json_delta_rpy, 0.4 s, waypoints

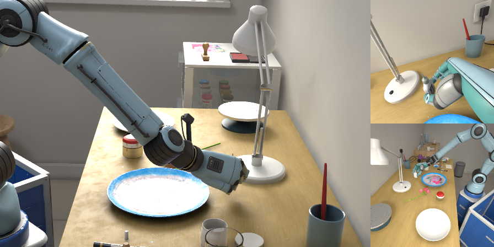R 670 477 61, -31 68 -66, 91 40 -1, 19, tips 18 30 148, 18 81 149, 8 53 77, -11 49 68, -26 49 62. Camera 1479 -583 727, -63 68 -37, 73 69 3

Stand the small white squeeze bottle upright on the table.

{"arm": {"position": {"x": 2.3, "y": 1.7, "z": -16.4}, "rotation": {"roll": 0.8, "pitch": -0.4, "yaw": -1.6}, "grip": 0.03, "thumb": {"thumb_x": 0.3, "thumb_y": 6.0, "thumb_z": -1.1}, "index": {"index_x": 0.4, "index_y": -5.8, "index_z": -1.1}, "middle": {"middle_x": 0.0, "middle_y": 0.0, "middle_z": -0.1}, "ring": {"ring_x": -0.1, "ring_y": 0.1, "ring_z": -0.3}, "little": {"little_x": 0.4, "little_y": 0.0, "little_z": 0.0}}}
